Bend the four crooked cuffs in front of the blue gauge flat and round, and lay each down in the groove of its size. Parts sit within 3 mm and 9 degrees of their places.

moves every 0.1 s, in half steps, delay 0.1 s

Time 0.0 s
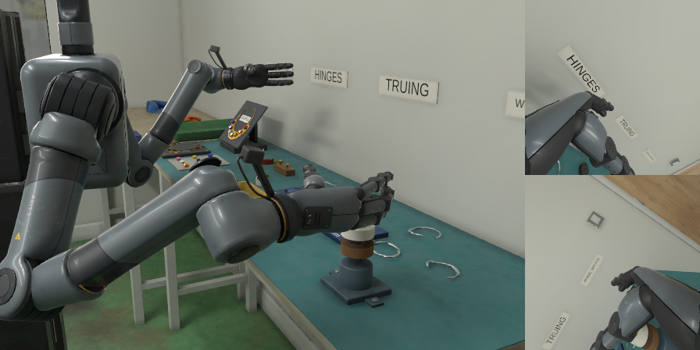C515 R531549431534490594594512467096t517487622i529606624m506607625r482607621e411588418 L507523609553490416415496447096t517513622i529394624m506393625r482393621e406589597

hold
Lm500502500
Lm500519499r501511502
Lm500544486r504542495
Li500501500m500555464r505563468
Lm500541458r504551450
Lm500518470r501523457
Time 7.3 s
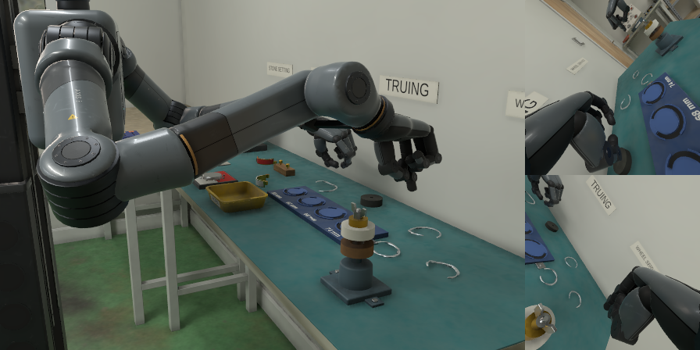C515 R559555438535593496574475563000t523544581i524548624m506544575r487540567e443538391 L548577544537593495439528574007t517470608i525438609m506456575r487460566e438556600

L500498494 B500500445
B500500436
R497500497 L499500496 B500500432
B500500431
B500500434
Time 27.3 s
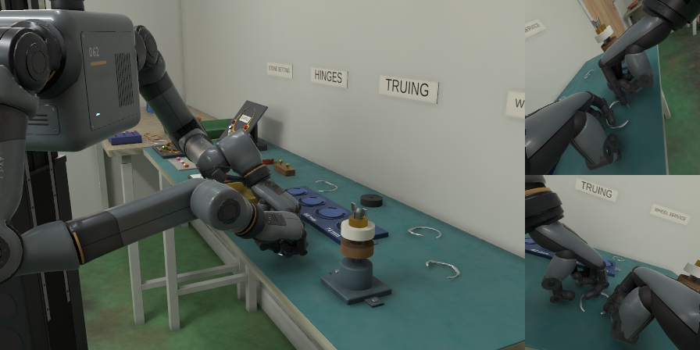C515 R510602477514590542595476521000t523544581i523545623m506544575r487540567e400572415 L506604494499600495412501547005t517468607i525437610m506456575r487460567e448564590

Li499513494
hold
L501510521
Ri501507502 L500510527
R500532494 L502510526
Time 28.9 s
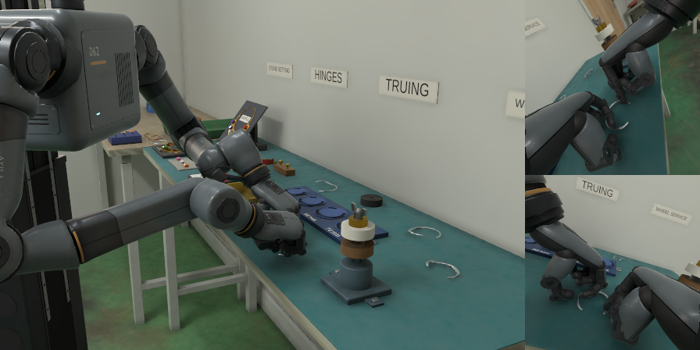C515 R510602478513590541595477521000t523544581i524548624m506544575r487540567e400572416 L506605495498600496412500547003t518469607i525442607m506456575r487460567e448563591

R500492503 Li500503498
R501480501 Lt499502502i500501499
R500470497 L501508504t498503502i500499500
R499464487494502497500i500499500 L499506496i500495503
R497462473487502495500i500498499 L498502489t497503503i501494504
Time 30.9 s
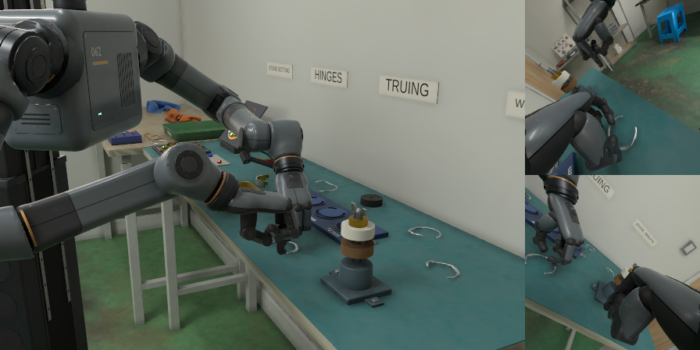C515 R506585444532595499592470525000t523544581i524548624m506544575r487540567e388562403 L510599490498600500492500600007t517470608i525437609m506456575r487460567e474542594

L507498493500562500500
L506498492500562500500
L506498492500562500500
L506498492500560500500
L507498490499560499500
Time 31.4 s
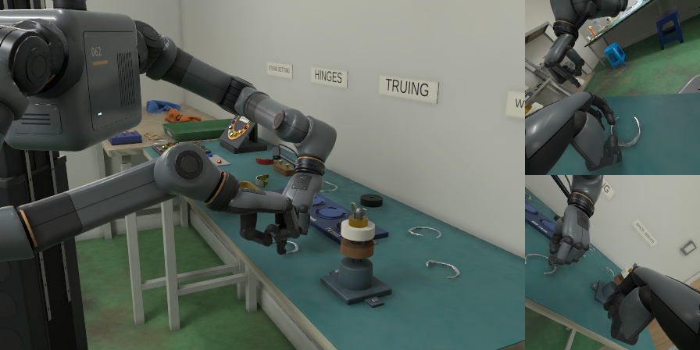C515 R506585444532595499592470525000t523544581i524548624m506544575r487540567e388562403 L513599488498600501549500587007t517470608i525437609m506456575r487460567e484537582

L507498490500560497500
L509498492501558499500
L509498492500552500500
L507500490500546500500
L507500493499536499500
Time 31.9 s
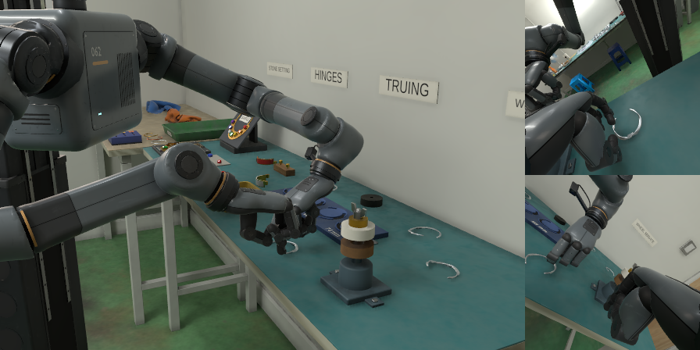C515 R506585444532595499592470525000t523544581i524548624m506544575r487540567e388562403 L515599485499600501586500551007t517470608i525437609m506456575r487460567e490535566

L506498495499526499500
L503498497501514499500
hold
hold
hold
hold
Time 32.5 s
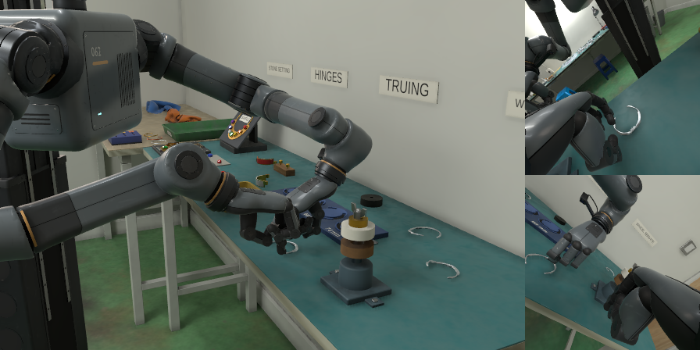C515 R506585444532595499592470525000t523544581i524548624m506544575r487540567e388562403 L516598484500600500592500540007t517470608i525437609m506456575r487460567e492534562

hold
L501502501
hold
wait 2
L498508507
L497518514
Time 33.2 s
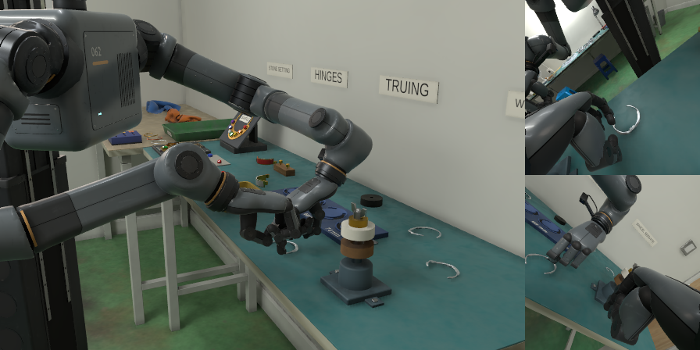C515 R506585444532595499592470525000t523544581i524548624m506544575r487540567e388562403 L516599485500600501592500540007t517470608i525437609m506456575r487460567e491534562

L497526514499502501500
L498528510
L498524504
L499518501
L500510500
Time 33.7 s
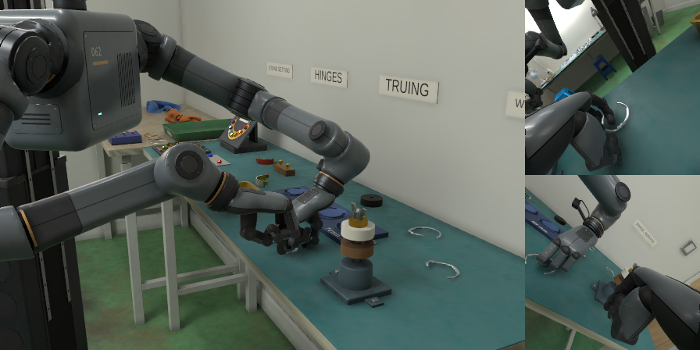C515 R506585444532595499592470525000t523544581i524548624m506544575r487540567e388562403 L515605487499600500592501539007t517470607i525437608m506456575r487460567e490537563

Lt500501500
Lt501497499i500503499m500500498r500500499
Lt501494498i500506498m500500497r500500497
Lt501492498i499508497m500500497
Lt501493498m500500497r500500497
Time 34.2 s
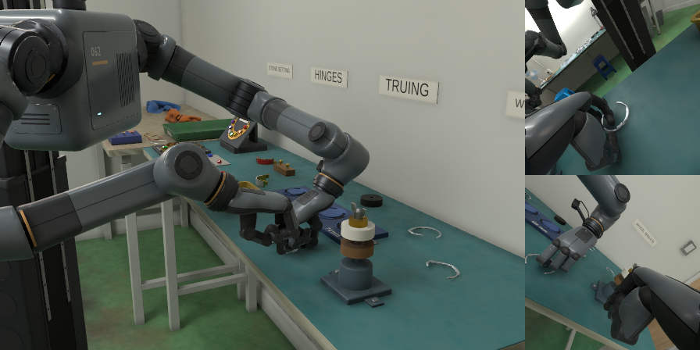C515 R506585444532595499592470525000t523544581i524548624m506544575r487540567e388562403 L515606487500600500592500539000t518466605i525442606m506456572r487460565e490537563

Lt501494499i500504499m500500497r500500497
Li500503500m500500497r500500497
Lt500496500i500503500m500500497r500500497
Lt500495499i500504499m500500497r500500497
Li500505499m500500497
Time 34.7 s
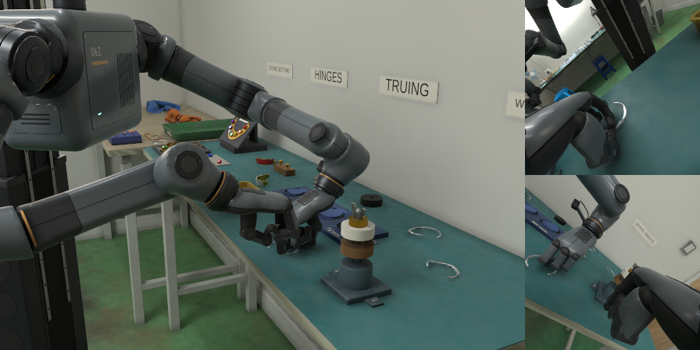C515 R506585444532595499592470525000t523544581i524548624m506544575r487540567e388562403 L515606487500600500592500539000t518462605i525446606m506456568r487460560e490537563

L500500500t500494499m500500497r500499497
L500494500m500500497
L500486500t501493498i500506497m500499498
L500476500i499507496r500499499e507484507
L500470500
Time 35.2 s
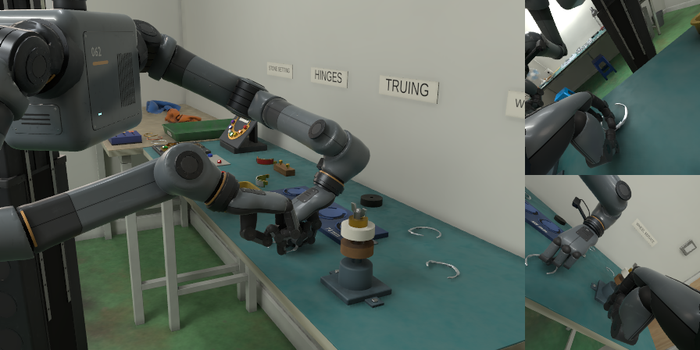C515 R506585444531595499592470525000t523544581i524548624m506544575r487540567e388562403 L515603487500600500592500539000t517460606i525446608m506455564r487458557e491535564

L499470499
L500478500
hold
L499498501
hold
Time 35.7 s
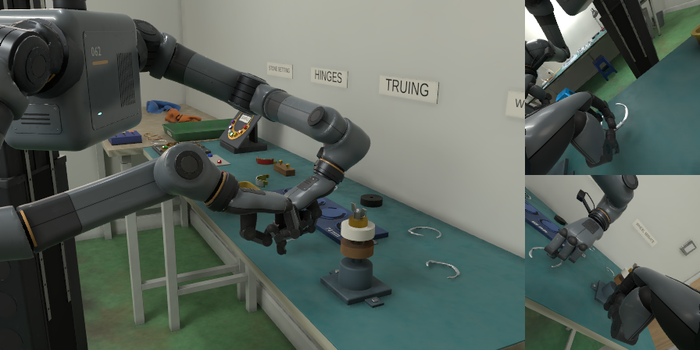C515 R506585444531595499592470525000t523544581i524548624m506544575r487540567e388562403 L515598487500600500592500539000t517460606i525446608m506455564r487458557e491534565

L500500500
L500492506500496500500
L501476516500488497500t501493497i499508495r500499500
L502470528496476493500
L501474537493462487500t502494498
L500482544491450484500t502498500i500505498r500500501
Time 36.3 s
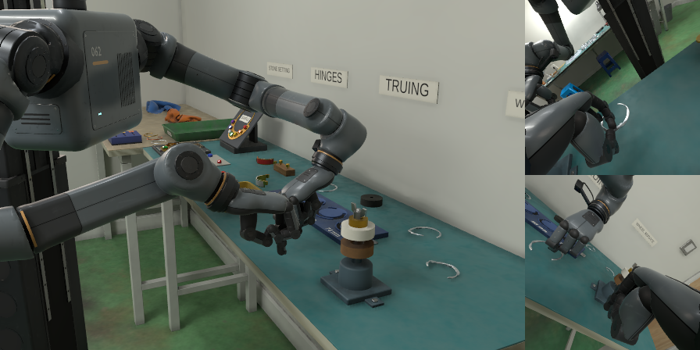C515 R506585444531595499592470525000t523544581i524548624m506544575r487540567e388562403 L516594492504600498586497552000t517460606i525447608m506455564r486457556e489532578

L500486547487446482500t502499500i500503498m500501502r500501502
L501488548485446484500m500501504r500501503
L502490547485444487500
L502494547485444492500i500504497m500500503r500501503e436482581
L502494550483444497500
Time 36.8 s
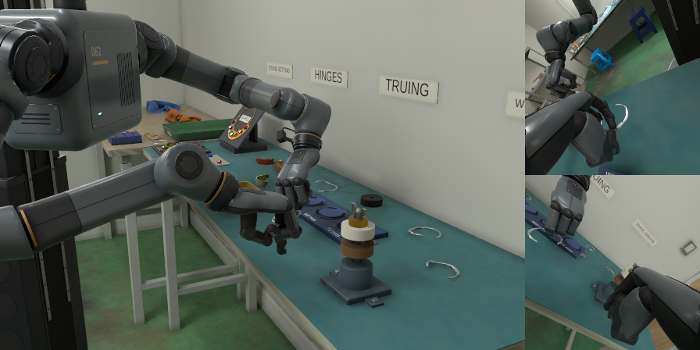C515 R506585444532595499592470525000t523544581i524548624m506544575r487540567e388562403 L517590504521598493547496588000t518461606i525447608m506456567r487458560e472530604

L504496551484442501500t501496499i500505497m500499500r500500501
L504498548484442504500
L504498548486444505500t501495498i499506496m500500498r500500498
L504498548486444505500t501494498i499507495r500500498
L502500547486442505500
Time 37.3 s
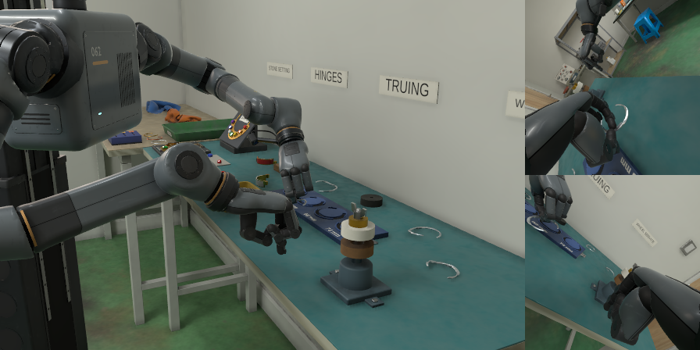C515 R506585444531595499592470525000t523544581i524548624m506544575r487540567e388562403 L518589518523597492494510599000t518461607i525447608m506455567r487459560e455525618

L502502547486442505500t501493497i499509494m500500498r500499498
L502502547487442504500
L502504547487442504500
L504506548486442505500t502496498i499507495m500500499
L504506548486440505500t502498500i500504497m500500501r500500501
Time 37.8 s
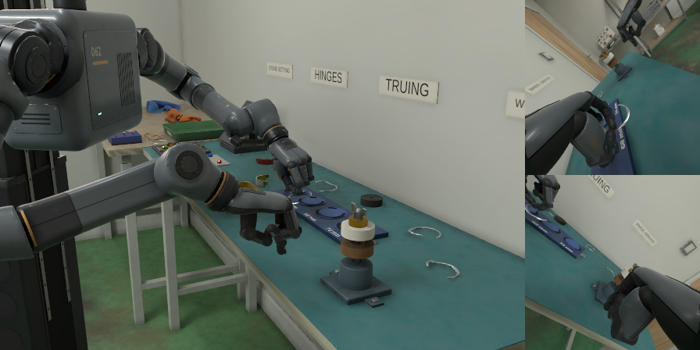C515 R506585444531595499592470525000t523544581i524548624m506544575r487540567e388562403 L519589532523597491438522575000t517460606i524447608m506456565r487458558e434536621

L505506550488440508500
L507508548490440510500m500500503r500501503
L507510546492442512500
L507510543495442518500
L507512540498442521500m500500502
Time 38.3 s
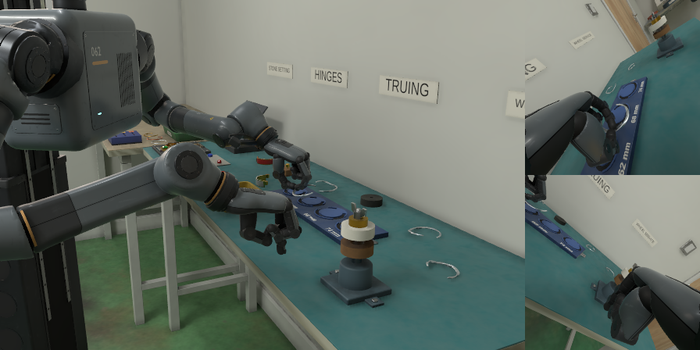C515 R506585444532595499592470525000t523544581i524548624m506544575r487540567e388562403 L520590544519598493408520534000t518461607i524447609m506456568r487459561e419552611

L508514539501444521500
L507514534503450521500
L505516528505456520500
L503518521505464514500
L502522514502476509500
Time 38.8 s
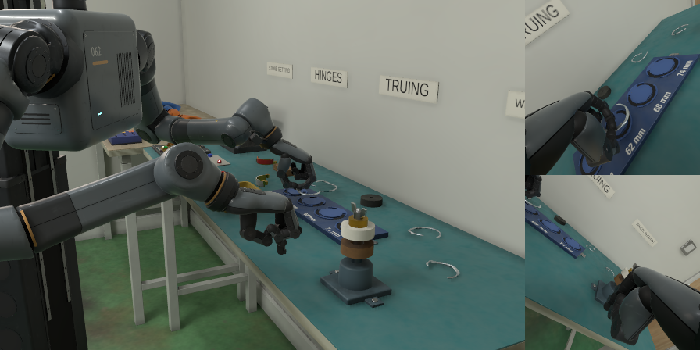C515 R506585444532595499592470525000t523544581i524548624m506544575r487540567e388562403 L521594554502600499401502487000t518461607i524447609m506456569r487459561e423561602

L500520508501486504500
hold
L500502500
hold
hold
L507504496493500495500
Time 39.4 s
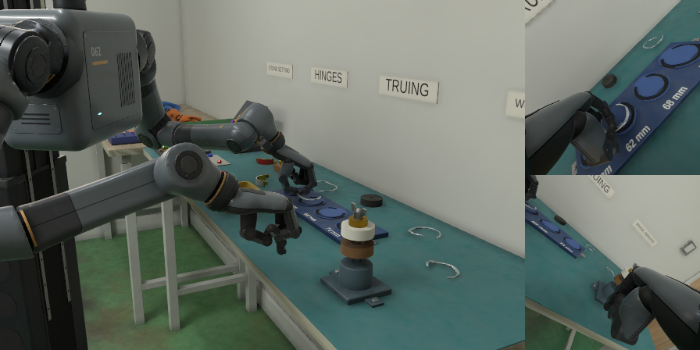C515 R506585444532595499592470525000t523544581i524548624m506544575r487540567e388562403 L521597555500600500402500478000t518461607i524447609m506456569r487459561e423562601

L512510492486500491500
L507514493
L501514499496502498500
L500512500
L500510500500500500500
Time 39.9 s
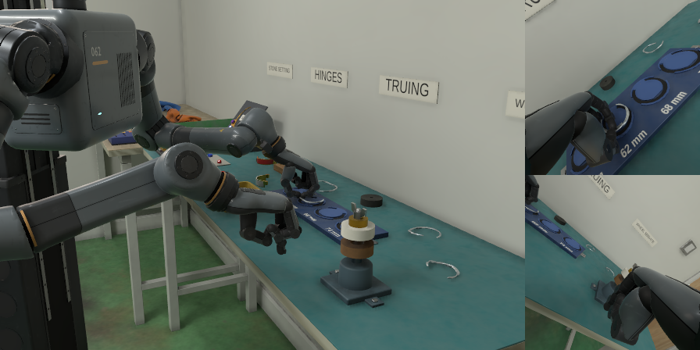C515 R506585444532595499592470525000t523544581i524548624m506544575r487540567e388562403 L523601554503600493402502479000t518461607i524447609m506456569r487459561e421563600

L500506500
L500502500
hold
L500504500
hold
hold
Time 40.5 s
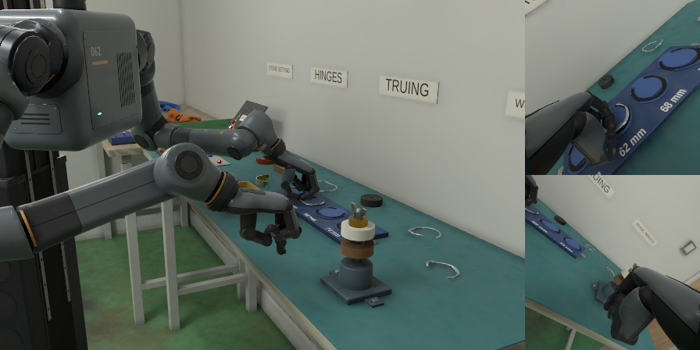C515 R506585444532595499592470525000t523544581i524548624m506544575r487540567e388562403 L523601554504600493402502479000t518461607i525447609m506456569r487459561e421563600

L500502500t501499500i500502499
L499500501t500501500i500501500
L500500503i500499500
L501496501t500502500i500498500
L500488500t500503500i500497500
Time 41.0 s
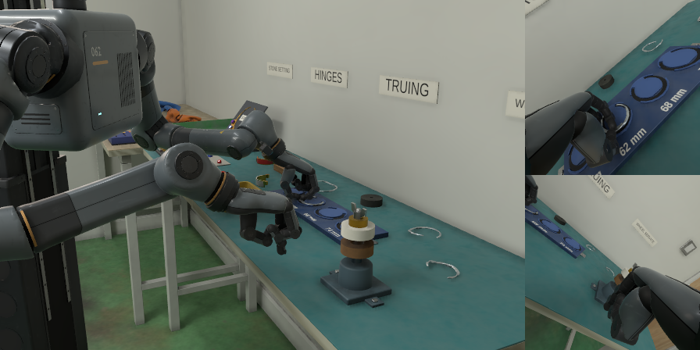C515 R506585444532595499592470525000t523544581i524548624m506544575r487540567e388562403 L523601554503600493402502479000t518462607i525446609m506456569r487459561e421563600

L500478500t500505500i501494500m500500501r500500501
L500470500t500505500i501494500m500500503r500501503
L500466500m500500504r500501504
L500474500m500500504r500501504
L500484500t500501501
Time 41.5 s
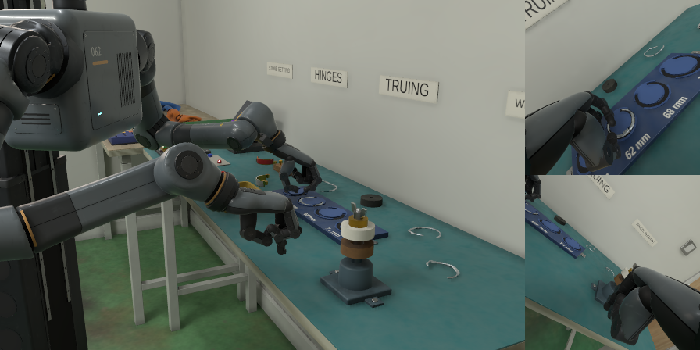C515 R506585444532595499592470525000t523544581i524548624m506544575r487540567e388562403 L523594554504600493402502479003t517467607i525439609m506456573r487460564e422563601

L500492500t500501501r500500502
hold
hold
L515482489500502494500t500502500i500498500
L532468476501506486500
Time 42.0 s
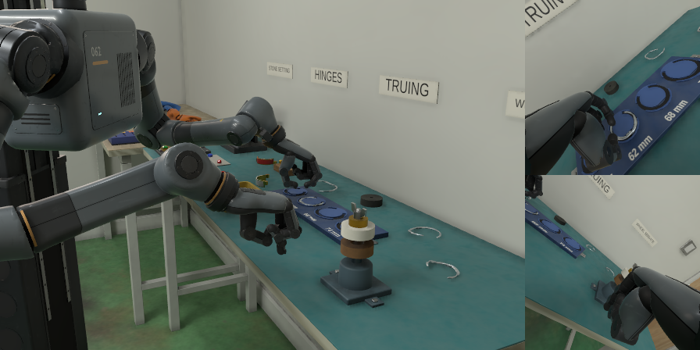C515 R506585444532595499592470525000t523544581i524548624m506544575r487540567e388562403 L523592554504600493402502479005t517468608i525439609m506456574r487460567e424563600

L550472462503512470500i500499500
L564484452504518458500
L577494442506522462500e538510482
L587500435507524472500e566506477
L595506432508524485500e585502471
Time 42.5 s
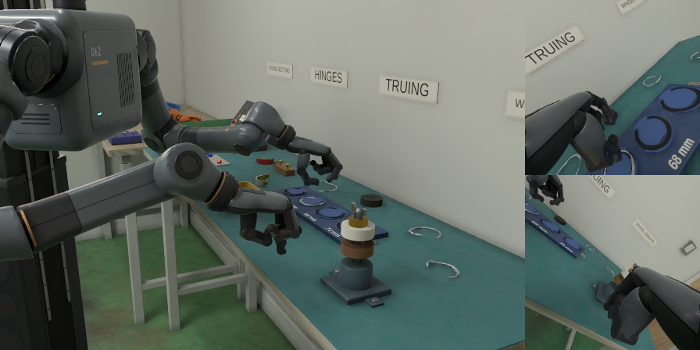C515 R506585444532595499592470525000t523544581i524548624m506544575r487540567e388562403 L541587541531595494405531494007t517470608i525437609m506456574r487460567e434565596

L596510433507524493500
L597512434509526498500
L595516434508526500500
L592520437508524514500
L590522441510522529500
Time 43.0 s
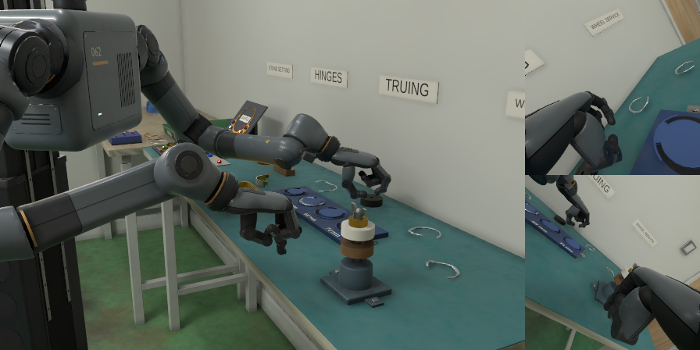C515 R506585444532595499592470525000t523544581i524548624m506544575r487540567e388563403 L567591523532595495407532520007t517470608i525437609m506456574r487460567e462560584

L575518452510520537500
L557518464508516539500
L539520475505512528500
L528522483502508517500
L513516491
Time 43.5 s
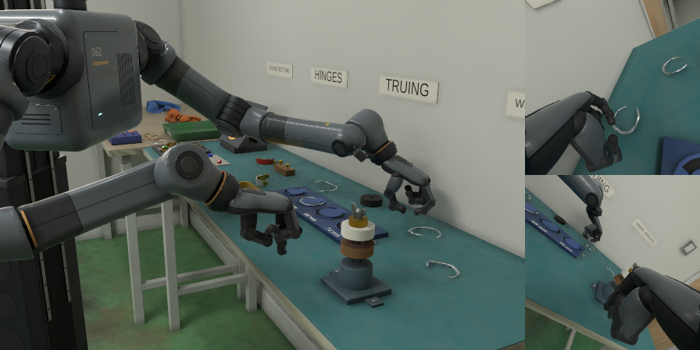C515 R506585444532595499592470525000t523544581i524548624m506544575r487540567e388563403 L583597512502600499407502536007t517470608i525437609m506456574r487460567e483546567

L503504497501500501500
hold
hold
L497510500500502500500
L494522497
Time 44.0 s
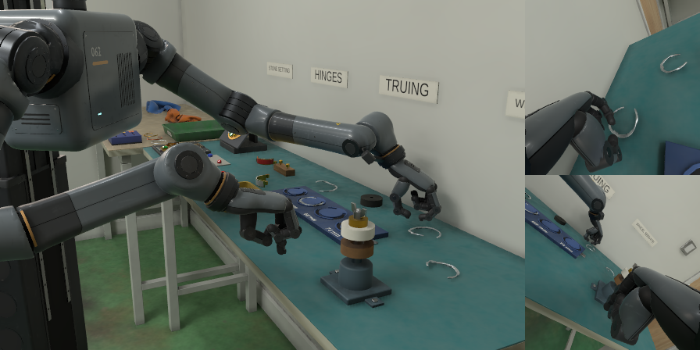C515 R506585444532595499592470525000t523544581i524548624m506544575r487540567e388562403 L584599511500600500407500537007t517470608i525437609m506456574r487460567e484546566

L496528496500502500500
L497526497
L497522497
L499518499
L500508500
